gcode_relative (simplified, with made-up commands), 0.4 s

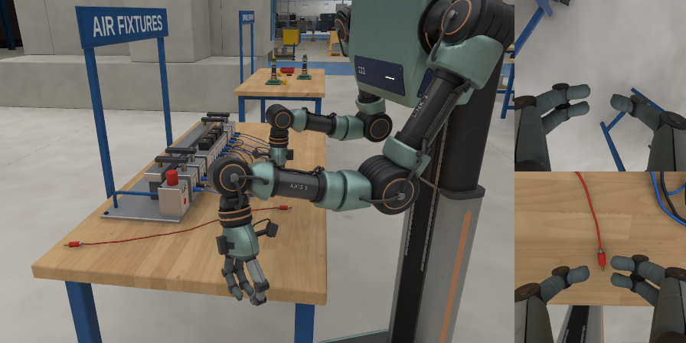R 295 -247 61, 0 0 -100, -30 -96 0, 23, tips 0 -21 129, 12 20 130, -12 20 131. L 501 292 91, -9 28 -95, -29 91 30, 23, tips 0 20 130, 12 -19 130, -12 -20 131. Base. Camera 622 883 584, -21 -91 -37, -97 23 -1

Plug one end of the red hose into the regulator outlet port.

T1 G91 G1 X-4.3 Y0.3 Z-15.8 A0.0 B0.1 C0.5 S23.1
T2 G91 G1 X0.0 Y-0.3 Z0.1 A0.0 B0.0 C0.0 S23.0
